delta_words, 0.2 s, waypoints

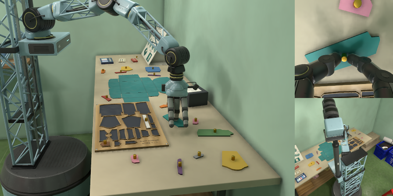R 127 561 1238, 0 100 -1, 3 -1 -100, 9, tips 0 -17 176, 30 125 157, 0 16 178, -30 125 157. Base. Camera 582, 0 36 93, 100 0 0

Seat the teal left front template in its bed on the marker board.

R right 0 close 9t500507496i500493506m500483493r500492506 B500500500
